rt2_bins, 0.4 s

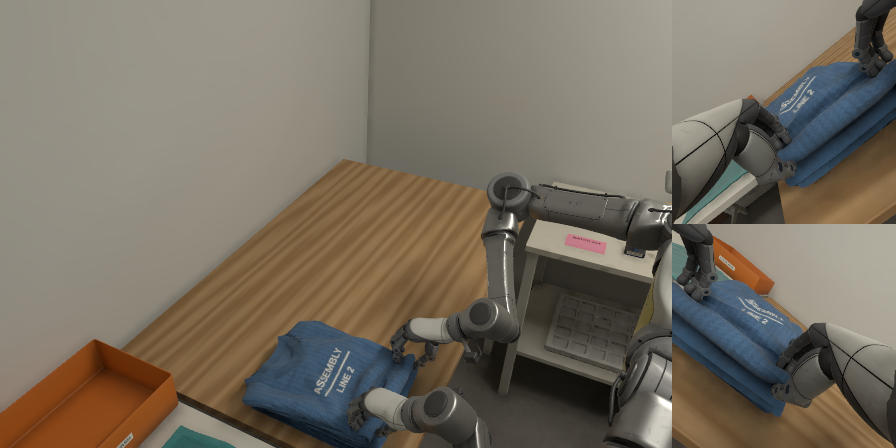R 557 107 80, 28 7 -96, 93 22 29, 24, tips 15 31 134, 25 71 135, 6 71 135, -11 71 132. L 538 310 80, 29 -1 -96, -96 3 -29, 26, tips 15 -29 134, 25 -72 135, 6 -72 135, -11 -72 131. Base. Camera 169 1003 1073, 46 -71 -54, -84 -55 -1

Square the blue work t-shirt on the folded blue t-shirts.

0 124 128 130 124 151 127 178 128 125 128 128 129 128 128 129 128 128 129 128 124 127 130 129 151 128 178 128 130 128 128 127 128 127 127 128 128 126 128 128 128 128
